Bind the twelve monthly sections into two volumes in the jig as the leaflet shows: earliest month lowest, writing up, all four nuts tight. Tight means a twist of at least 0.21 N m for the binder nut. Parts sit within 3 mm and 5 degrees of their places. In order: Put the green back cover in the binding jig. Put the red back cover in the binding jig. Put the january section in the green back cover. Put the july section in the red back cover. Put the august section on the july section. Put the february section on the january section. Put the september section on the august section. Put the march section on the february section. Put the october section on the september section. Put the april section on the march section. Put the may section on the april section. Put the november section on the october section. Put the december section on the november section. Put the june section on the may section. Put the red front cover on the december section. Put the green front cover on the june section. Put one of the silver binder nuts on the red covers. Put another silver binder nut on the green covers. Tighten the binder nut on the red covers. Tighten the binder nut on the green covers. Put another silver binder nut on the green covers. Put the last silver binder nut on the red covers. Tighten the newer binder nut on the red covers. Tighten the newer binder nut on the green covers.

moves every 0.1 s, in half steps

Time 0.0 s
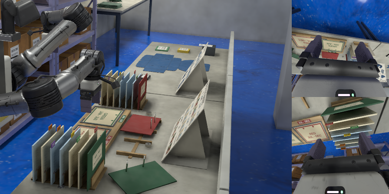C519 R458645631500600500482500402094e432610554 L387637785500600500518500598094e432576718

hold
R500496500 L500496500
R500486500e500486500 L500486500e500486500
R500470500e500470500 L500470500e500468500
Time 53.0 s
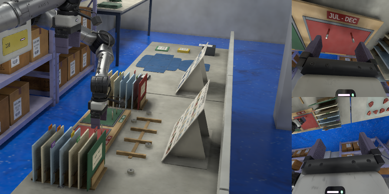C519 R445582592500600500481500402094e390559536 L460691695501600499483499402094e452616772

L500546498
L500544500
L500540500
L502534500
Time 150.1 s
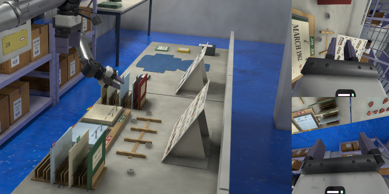C519 R445582592500600500481500402094e390559535 L480668778581551529555417492025e405599821

L549480536503502534500
L547482538503502536500
L547482536503500536500
L546482534503502536500
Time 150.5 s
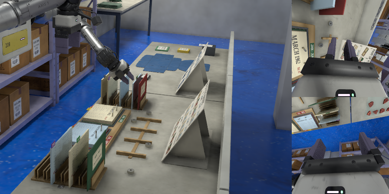C519 R445582592500600500481500402094e390559535 L491664786565570529575434490025e408593822

L545482536503502536500
L541484541501502536500
L537484545499504536500
L524486556495506536500
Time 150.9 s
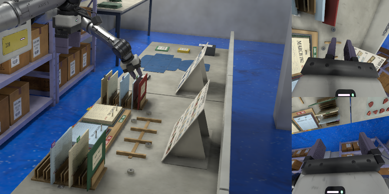C519 R445582591500600500481500402094e390559535 L500660795545584529589456488025e413593820

L513492565489508533500
L500496576486508531500
L492498582484508529500
L490500583482508529500
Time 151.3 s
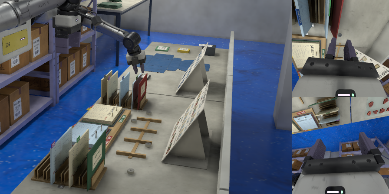C519 R445582592500600500481500402094e390559535 L501659810525595518596477486025e413590820

L490500583482506529500
L490506577484506527500
L491516568484504525500
L492532550489504519500
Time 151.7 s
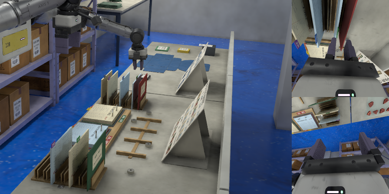C519 R445582592500600500481500402094e390559535 L498660827506600503598494484025e417593818

L496546532493502512500
L497560516498500506500
L498564506500500502500
L498558502
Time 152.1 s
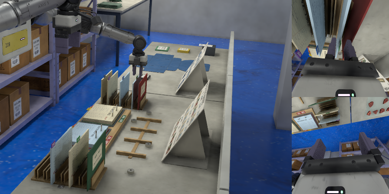C519 R445582592500600500481500402094e390559535 L497672831501600499599499483025e422600814

L500546500
L500532500
L500520500
hold
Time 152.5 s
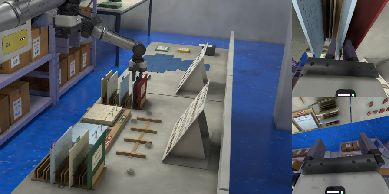C519 R445582592500600500481500402094e390559535 L497679831501600500598499483025e424604811

hold
hold
L500500502500500500475
Le504494500
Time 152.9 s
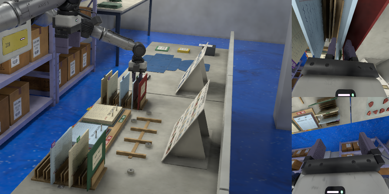C519 R445582592500600500481500402094e390559535 L497680832501600500598499483025e424604811

hold
hold
L500500498
hold
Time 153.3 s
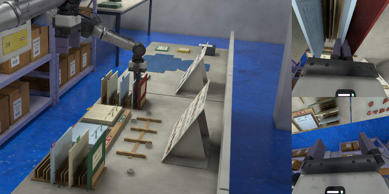C519 R445582592500600500481500402094e390559535 L497680832501600500598499482006e424603811

hold
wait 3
L502490500
L500478498
L500456494
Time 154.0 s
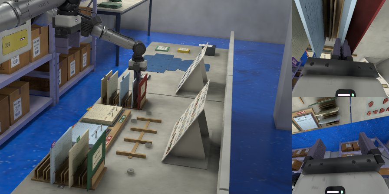C519 R445582591500600500481500402094e390559535 L497677831500600500598500482006e423602812

L499440488
L496426472
L492424451
L487434433
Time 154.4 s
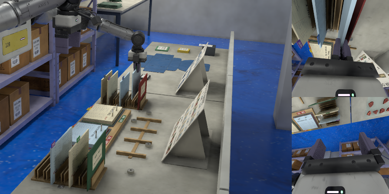C519 R445582592500600500481500402094e390559535 L496662823501600500598499483006e418594817

L482452416
L481472402
L480486396
L478496392
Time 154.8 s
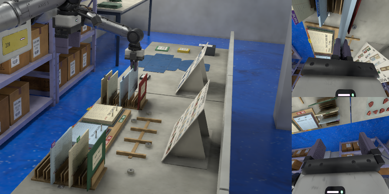C519 R445582591500600500481500402094e390559535 L492656803501600500598499483006e414590820

L478500390500500500500
L478504390
L480504392500500498500e521508488
L478502398500500494500e517508489
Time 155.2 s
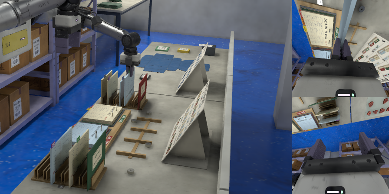C519 R445582591500600500481500402094e390559535 L488657779502600501598498483006e417592818

L477502406499502486500
L474508416498502478500
L474508422498502470500
L474510426499502466500
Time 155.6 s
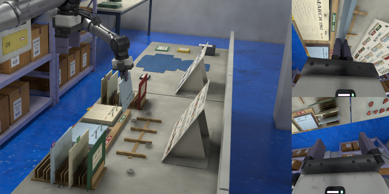C519 R445582592500600500481500402094e390559535 L483658761521598501596479482006e417595817

L473512428497502464500
L475516430497502462500
L475518432497500462500
L479520432497500464500
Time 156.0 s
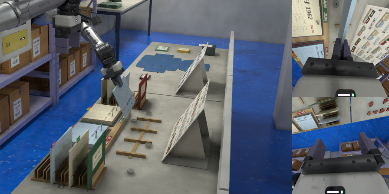C519 R445582592500600500481500402094e390559535 L478662746547588499586453482006e417600816

L479520432497500466500
L481522434495500465500
L481524434495500463500
L473526438495500463500
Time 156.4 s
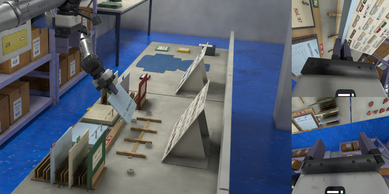C519 R445582592500600500481500402094e390559535 L474667732569573497571432484006e418614810

L462524439493500465500
L448524444490502467500e480564468
L436524447490502469500
L426522450490502471500
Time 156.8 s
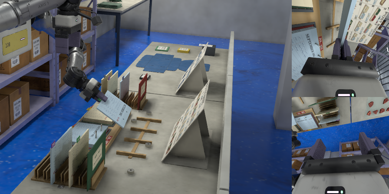C519 R445582592500600500481500402094e390559535 L464672721582556493555418487006e413628803

L420522450490504471500
L420524450490504469500
L420526448488504467500
L422528446490504469500e455558455
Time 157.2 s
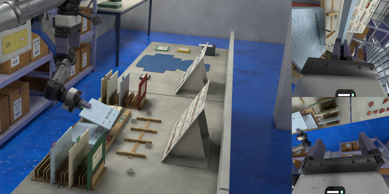C519 R445582592500600500481500402094e390559535 L445678708593533487533406494006e403642795

L426530448492504469500e462552451
L441530457492504473500
L456532469494504477500
L475528484497502484500
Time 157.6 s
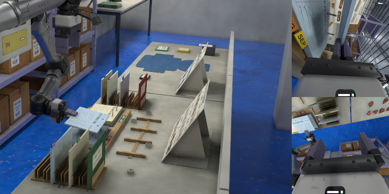C519 R445582591500600500481500402094e390559535 L433685700597515483514401497006e396651786

L488524493499502488500
L498518498498500494500
L500512500498500496500
L502506500
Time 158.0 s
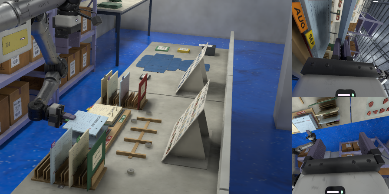C519 R445582591500600500481500402094e390559535 L432688699598510483510400498006e394653783

hold
hold
L500498500
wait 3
L500502502
L500504504500502498500
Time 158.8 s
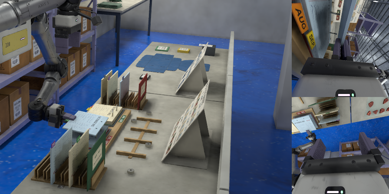C519 R445582592500600500481500402094e390559535 L432688699598510483510401498006e394653783

L500508504
L502514502
L500516500
L500516500
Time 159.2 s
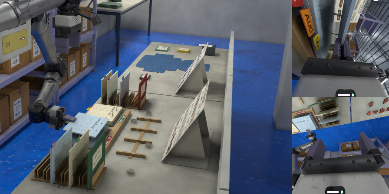C519 R445582592500600500481500402094e390559535 L432691700598509482509400498006e394654783

L500514500
L500516500
L500516500
L500514500
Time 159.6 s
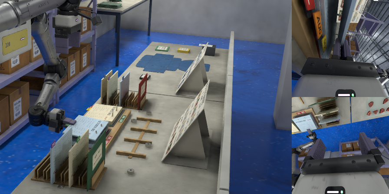C519 R445582592500600500481500402094e390559535 L432695700598509482509400498006e393654782

L500508500
hold
hold
hold
L500508500
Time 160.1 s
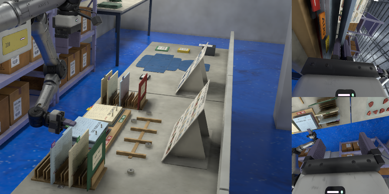C519 R445582592500600500481500402094e390559535 L432696700598510482509400498006e393655781

L500516500500500500510
L500512500500500500507
hold
L500500500
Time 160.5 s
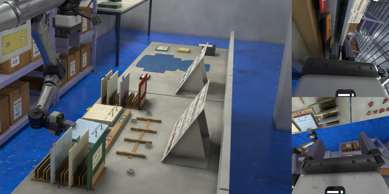C519 R445582592500600500481500402094e390559535 L432698700598509482509400498013e393655781

hold
hold
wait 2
L494502502
L488502503
